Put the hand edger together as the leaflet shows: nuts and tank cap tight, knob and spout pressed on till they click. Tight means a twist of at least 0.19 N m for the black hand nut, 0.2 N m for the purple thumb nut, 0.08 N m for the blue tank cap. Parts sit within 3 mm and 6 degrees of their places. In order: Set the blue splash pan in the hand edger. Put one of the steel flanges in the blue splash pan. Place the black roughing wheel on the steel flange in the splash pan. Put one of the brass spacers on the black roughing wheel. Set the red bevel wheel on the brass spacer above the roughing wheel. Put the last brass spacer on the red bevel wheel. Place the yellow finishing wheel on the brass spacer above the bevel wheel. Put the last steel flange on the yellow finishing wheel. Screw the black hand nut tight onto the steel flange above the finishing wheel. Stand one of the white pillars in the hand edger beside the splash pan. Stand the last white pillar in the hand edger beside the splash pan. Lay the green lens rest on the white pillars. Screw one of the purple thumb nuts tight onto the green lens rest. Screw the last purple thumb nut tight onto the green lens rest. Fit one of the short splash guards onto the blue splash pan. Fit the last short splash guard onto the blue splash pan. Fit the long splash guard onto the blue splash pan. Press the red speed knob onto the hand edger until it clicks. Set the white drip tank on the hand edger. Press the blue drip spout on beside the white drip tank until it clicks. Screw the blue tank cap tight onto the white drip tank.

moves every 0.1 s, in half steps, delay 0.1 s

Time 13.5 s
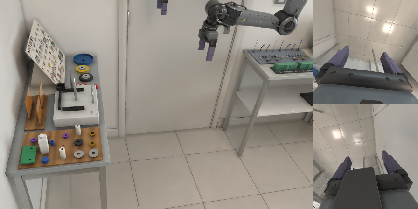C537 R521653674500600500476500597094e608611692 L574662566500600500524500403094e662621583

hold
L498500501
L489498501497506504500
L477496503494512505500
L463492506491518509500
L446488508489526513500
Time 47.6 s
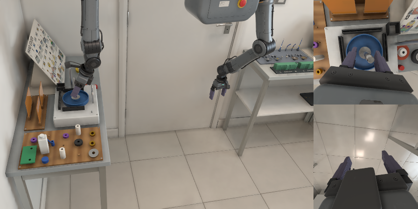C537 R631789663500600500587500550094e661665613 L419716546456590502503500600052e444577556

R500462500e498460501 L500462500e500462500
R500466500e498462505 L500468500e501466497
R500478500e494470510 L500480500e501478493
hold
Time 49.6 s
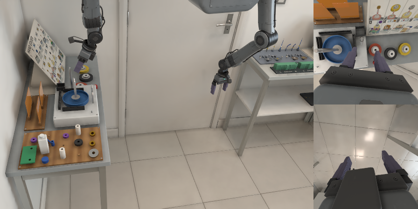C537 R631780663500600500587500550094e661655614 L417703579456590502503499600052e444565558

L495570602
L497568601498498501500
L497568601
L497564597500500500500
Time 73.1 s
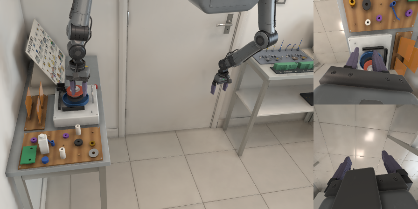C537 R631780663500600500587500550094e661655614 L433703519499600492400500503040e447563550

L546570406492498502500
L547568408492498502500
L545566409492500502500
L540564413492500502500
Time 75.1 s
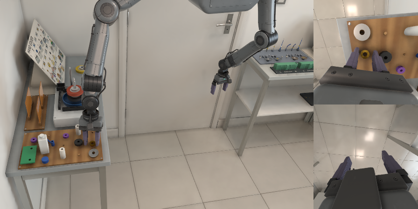C537 R631780663500600500587500550094e661655614 L451740482501598482400502503040e461610538

hold
hold
hold
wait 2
L499476503
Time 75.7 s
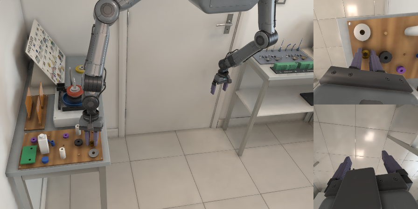C537 R631780663500600500587500550094e661655614 L451740482501598482400502503025e461610538

L494452510
L478430532496500500500
L471418556493500499500
L463416576491500500500
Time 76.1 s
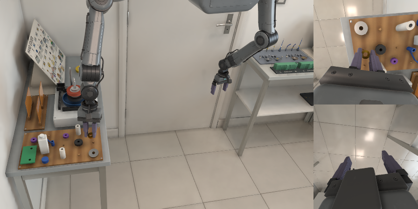C537 R631780663500600500587500550094e661655614 L448728487500598479400501503025e455599541

L460422584491500500500
L457428590488500499500
L454434594488500499500
L453438595488500499500
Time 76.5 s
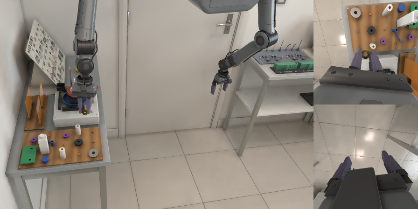C537 R631780663500600500587500550094e661655614 L439711506500596472400500503025e447574548

L453440595488500499500
L452442598487500500500
L452444598488500502500
L454452594489500501500
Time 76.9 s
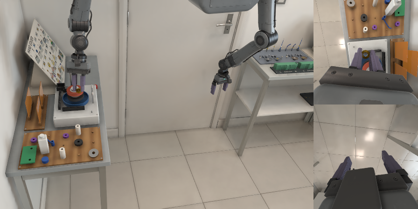C537 R631780663500600500587500550094e661655614 L428697528499593463400500503025e447560551

L457464586488500499500
L470486563491500500500
L481504537
L492508515498500501500
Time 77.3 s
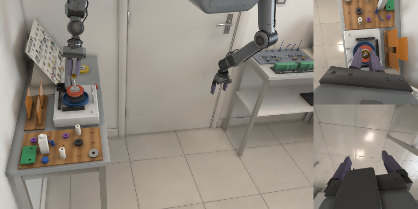C537 R630780664500600500587500550094e661655614 L421691544499590457400500503025e447561552

L496504505
hold
hold
L500512500
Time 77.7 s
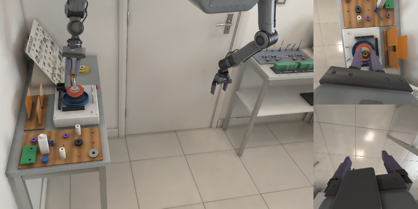C537 R631780663500600500587500550094e661655614 L420692545498590456400500503025e446563552

L499524498499500498500
L499530498
L500530500
L500536500
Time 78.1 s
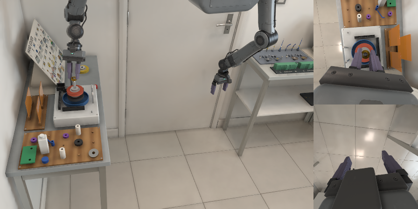C537 R631780663500600500587500550094e661655614 L420697545499590456400501503025e446568552

L500542500
L500544500
L500540500
L500526500
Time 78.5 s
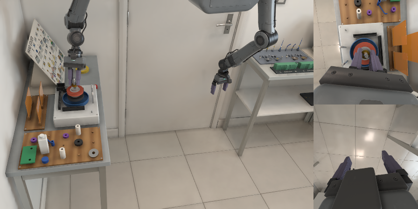C537 R631780663500600500587500550094e661655614 L420706545499590456400501503025e445577552

L500512500501500502511
hold
hold
hold
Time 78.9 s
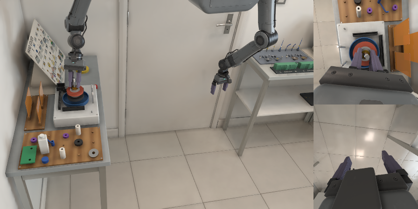C537 R631780663500600500587500550094e661655614 L420708545499590456400500503025e445580552

hold
hold
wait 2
L501476502
L498452505500502500500
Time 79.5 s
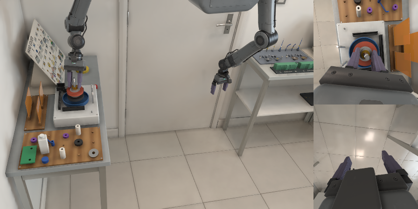C537 R631780663500600500587500550094e661655614 L420709545499590456400500503036e445580552

L492434520500510500500
L493430538499522498516
L489448565499536498500
L483474588500548500500
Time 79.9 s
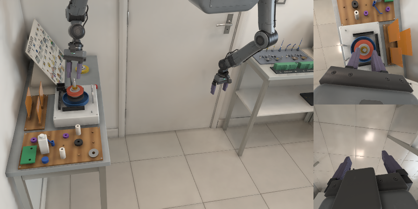C537 R631780663500600500587500550094e661655614 L419695550495590456401500512036e446568552

L481506607500558500500
L480530617500564500500
L481544618500564500500
L482552616500562500500
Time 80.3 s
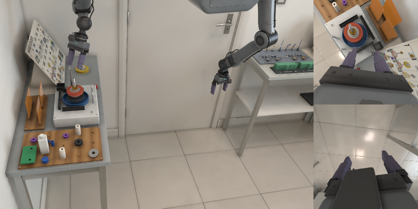C537 R631780663500600500587500550094e661655614 L414695572477590463415500552052e445575553

L481558614500560500500
L481560614501560502500
L483560615501562502500e508568532
L485560614502562499500
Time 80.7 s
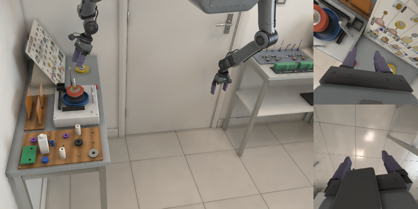C537 R631780663500600500587500550094e661655614 L410707598463590477448501585052e446595558

L483558615503562501500
L485558614501560502500
L487558613501560502500
L489554608503558501500
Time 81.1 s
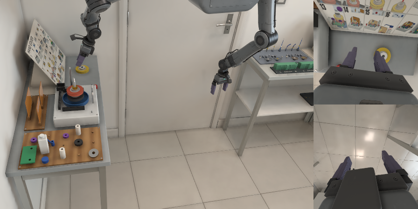C537 R631780663500600500587500550094e661655614 L407720623457590496492501600052e448609567

L489542583503544501500
L493528556503530501500
L496516527503516501500
L497506508
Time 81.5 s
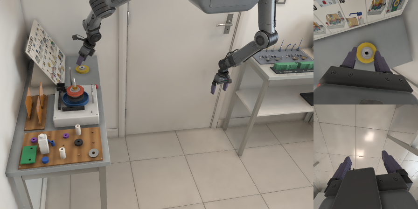C537 R631780663500600500587500550094e661655614 L405729642458590511526501596052e452617578

hold
L500500500500500500500
L502502499
L504516498
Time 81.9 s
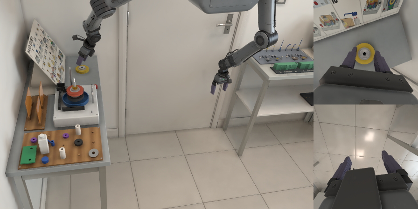C537 R631780663500600500587500550094e661655614 L405730643458590512528500596052e452618578

L503532496
L504540498
L502536499500502500500
L501520502
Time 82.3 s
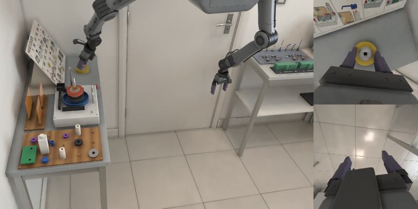C537 R631780663500600500587500550094e661655614 L405737642458590512529500596052e454621581

L500506500
hold
L500500500500500500460
L500500500500500500460
L500500500500500500460
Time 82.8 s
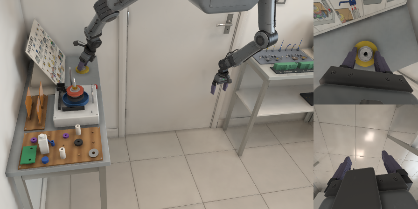C537 R631780663500600500587500550094e661655614 L405739642458590513529500596052e455623582

hold
hold
L500500500500500500461
hold
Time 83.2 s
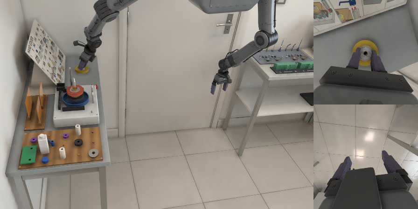C537 R631780663500600500587500550094e661655614 L405739642458590513529500596033e455623582

hold
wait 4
L499480498
L502456495
L500428479
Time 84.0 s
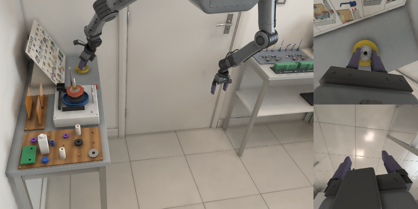C537 R631780663500600500587500550094e661655614 L406736642458590513529500596033e454622581

L503410462
L505408441
L508414426
L513426412
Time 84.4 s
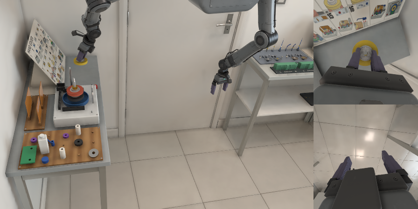C537 R631780663500600500587500550094e661655614 L407717632458590513529500596033e448607568

L513434405
L513442400
L514446398
L515450395500498500500
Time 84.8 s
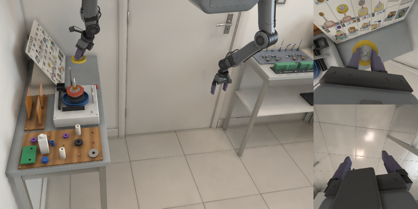C537 R631780663500600500587500550094e661655614 L410703611458590513529500596033e445584555

L514454393
L514456393e517410484
L514456393
L514458393
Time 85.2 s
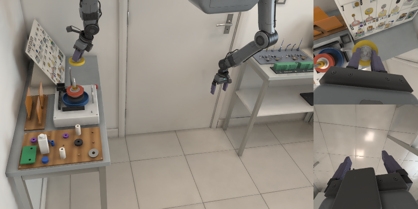C537 R631780663500600500587500550094e661655614 L413693587458590512528500596033e447561550

L515460391
L515466391
L515472391
L513486400
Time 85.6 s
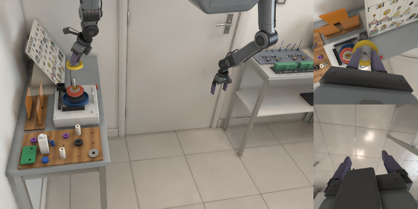C537 R631780663500600500587500550094e661655614 L417685563458590512528500596033e451547550

L510502416
L508520446
L504528473
L502518490
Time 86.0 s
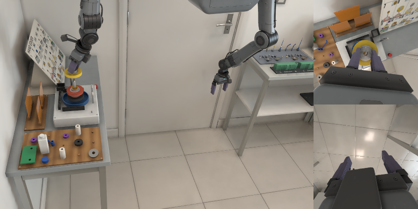C537 R631780663500600500587500550094e661655614 L419686547458590513529500596033e451548549

hold
hold
hold
L500512500
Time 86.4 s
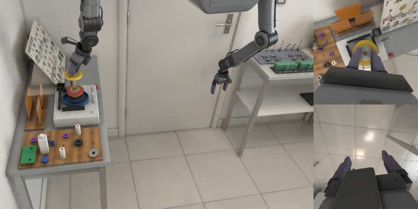C537 R631780663500600500587500550094e661655614 L419688547458590512528500596033e451550549

L502522499
L502526499
L500526500
L500530500
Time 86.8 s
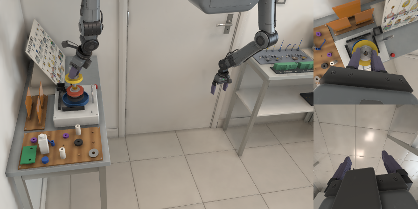C537 R631780663500600500587500550094e661655614 L419693546458590512528500596033e450554548

L500532500
L500534500
L500532500
L500522500
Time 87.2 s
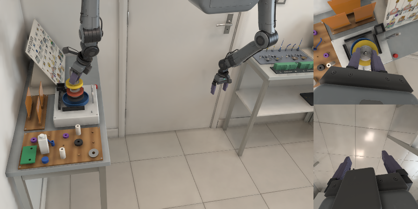C537 R631780663500600500587500550094e661655614 L419701546458590512528500596033e448562548

L500510500500500500513
hold
hold
hold
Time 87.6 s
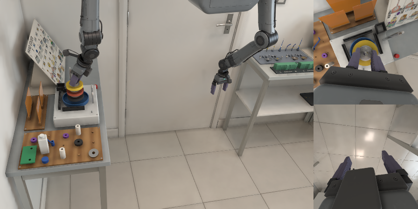C537 R631780663500600500587500550094e661655614 L419703546458590512528500596041e448565548

hold
hold
L501478497500498500500
L503458492500496500500
L508454473499486498500
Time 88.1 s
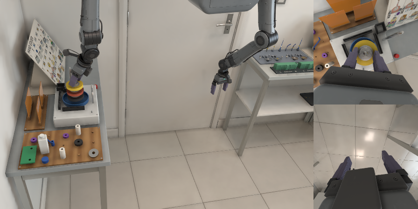C537 R631780663500600500587500550094e661655614 L420701546458590512528500596046e448563548

L520464451500474496510
L533488424501458493500
L541514402500446491500
L545536393502440490500
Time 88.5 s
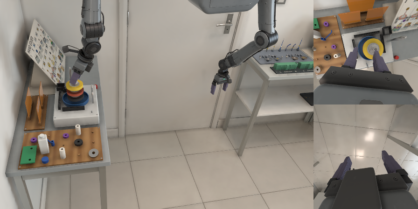C537 R630780663500600500587500550094e661655614 L424694536459591504508499600046e449556548

L548546394503440492500
L547554396503442492500
L545558397504442491500
L546560399505442493500
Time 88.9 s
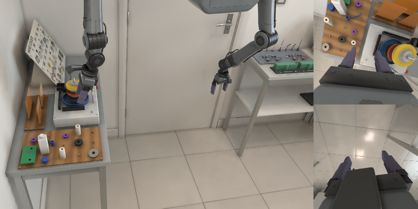C537 R631780663500600500587500550094e661655614 L434703512468594489463498593056e448567546

L547560401506442495500
L547560401506442495500
L546558402506442495500
L545558404507444496500
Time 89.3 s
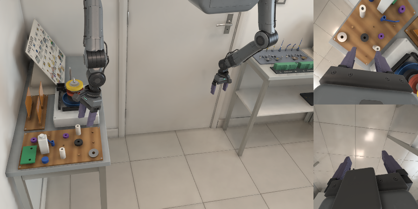C537 R631780663500600500587500550094e661655614 L444717490480596482426497568056e450588544

L541554411505448497500
L534542430504458498500
L521528453504470500500
L509514477503486501500
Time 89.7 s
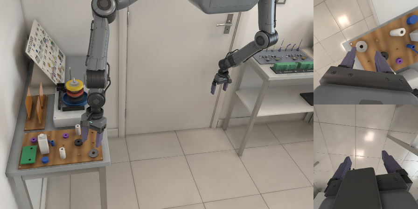C537 R631780663500600500587500550094e661655614 L453729470490598481406497535056e461608537

hold
hold
hold
L500516500
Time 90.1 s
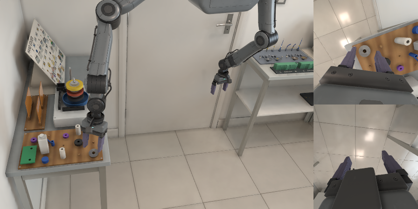C537 R631780663500600500587500550094e661655614 L454731468491598481404497529056e464611535

L500534500497498499500
L503540501e525536500
L501536502
L500522500
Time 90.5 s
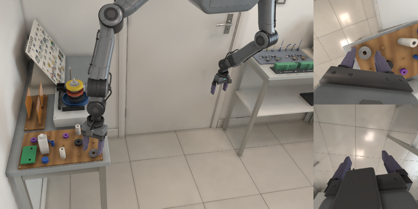C537 R631780663500600500587500550094e661655614 L454736468492598480404497528056e468616534

L501506497500500500500
hold
L498498501500500500460
L501500502500500500460
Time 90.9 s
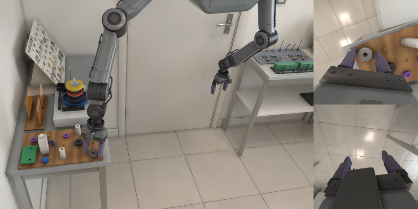C537 R631780663500600500587500550094e661655614 L455739468492598480404497528056e471618534

L500500500500500500460
hold
hold
L500500500500500500460
